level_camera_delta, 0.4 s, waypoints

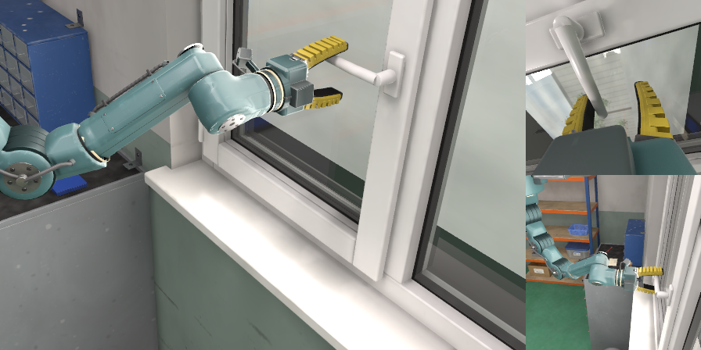R 138 412 981, 78 0 63, 0 100 0, 67. Base. Camera 1857, 2 53 85, 100 -4 0

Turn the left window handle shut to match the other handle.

R509530499490500491497 B500500500
